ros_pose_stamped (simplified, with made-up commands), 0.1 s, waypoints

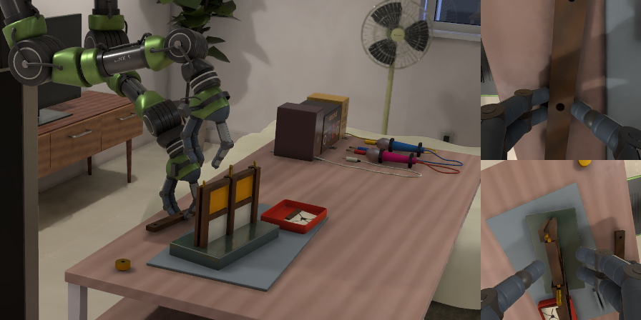R 622 -115 227, -2 1 -100, -99 14 3, 33, tips 0 -25 145, 12 25 146, -12 24 146. L 461 54 19, 0 0 -100, 100 -8 0, 21, tips 0 19 144, 12 -19 146, -12 -19 146. Base. Camera 1440 -1504 700, -45 85 -28, 87 48 6
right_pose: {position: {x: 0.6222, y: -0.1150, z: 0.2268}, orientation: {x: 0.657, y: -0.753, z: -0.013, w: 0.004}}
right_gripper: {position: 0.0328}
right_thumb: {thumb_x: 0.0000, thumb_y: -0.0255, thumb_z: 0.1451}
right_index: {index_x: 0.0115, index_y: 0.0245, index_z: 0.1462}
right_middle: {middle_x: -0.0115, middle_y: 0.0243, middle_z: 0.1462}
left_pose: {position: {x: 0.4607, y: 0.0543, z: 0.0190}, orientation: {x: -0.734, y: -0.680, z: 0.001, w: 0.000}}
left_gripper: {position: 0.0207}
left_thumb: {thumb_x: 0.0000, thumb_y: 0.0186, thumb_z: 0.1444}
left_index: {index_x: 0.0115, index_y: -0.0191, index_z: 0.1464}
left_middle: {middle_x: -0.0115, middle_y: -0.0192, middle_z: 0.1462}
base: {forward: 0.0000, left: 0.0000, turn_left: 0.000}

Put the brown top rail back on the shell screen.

right_pose: {position: {x: 0.5963, y: -0.1542, z: 0.2256}, orientation: {x: 0.624, y: -0.781, z: -0.012, w: 0.006}}
right_gripper: {position: 0.0354}
right_thumb: {thumb_x: 0.0000, thumb_y: -0.0272, thumb_z: 0.1450}
right_index: {index_x: 0.0115, index_y: 0.0256, index_z: 0.1462}
right_middle: {middle_x: -0.0115, middle_y: 0.0258, middle_z: 0.1462}
left_pose: {position: {x: 0.4612, y: 0.0538, z: 0.0391}, orientation: {x: -0.734, y: -0.680, z: 0.004, w: -0.001}}
left_gripper: {position: 0.0064}
left_thumb: {thumb_x: 0.0000, thumb_y: 0.0052, thumb_z: 0.1393}
left_index: {index_x: 0.0115, index_y: -0.0072, index_z: 0.1425}
left_middle: {middle_x: -0.0115, middle_y: -0.0083, middle_z: 0.1424}
base: {forward: 0.0002, left: -0.0006, turn_left: 0.000}
